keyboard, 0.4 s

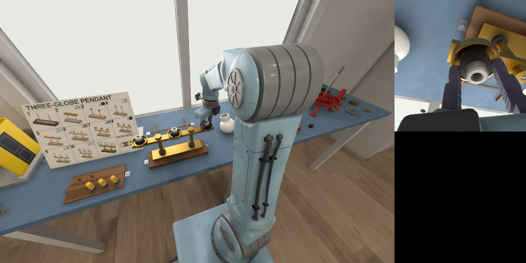R 55 396 489, 0 100 0, -67 0 -74, 38. Base. Camera 1429, 0 69 72, 100 0 0

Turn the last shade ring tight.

> d2 s3 e11 x20
